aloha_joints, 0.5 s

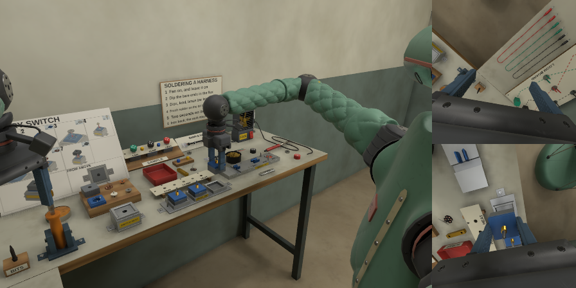R joints 110 64 -104 126 99 -88 7, 610 -295 102, 0 0 -100, -81 59 0, 47. L joints 117 53 -100 101 108 -98 48, 754 313 261, 0 0 -100, 0 100 0, 110. Torso joints 507. Base. Camera 324 563 535, 30 -88 -37, -95 -32 -1
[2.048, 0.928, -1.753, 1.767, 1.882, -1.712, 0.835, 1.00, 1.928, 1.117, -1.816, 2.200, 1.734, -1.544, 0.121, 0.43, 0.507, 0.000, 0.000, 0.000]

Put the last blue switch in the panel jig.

[2.049, 0.929, -1.753, 1.768, 1.883, -1.711, 0.836, 1.00, 1.888, 1.102, -1.824, 2.206, 1.696, -1.510, 0.125, 0.34, 0.507, 0.000, 0.000, 0.000]
